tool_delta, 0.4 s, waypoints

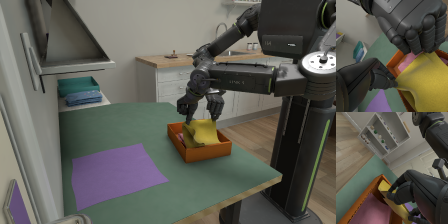R 171 322 746, -17 97 -17, 29 -11 -95, 0, tips 12 36 103, 14 47 104, 6 37 53, -8 36 47, -18 35 43. L 69 321 715, -13 98 -16, 29 -12 -95, 0, tips 12 -34 105, 14 -45 106, 6 -38 53, -8 -36 47, -18 -35 42. Base. Camera 435, 0 37 93, 100 1 0

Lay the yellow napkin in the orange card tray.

R504463519492500502500t501507497i501494498m500500500r500499500l501499501 L503463518492500501500t502486495i503513495m500500500r500500500l501501501 B500500500
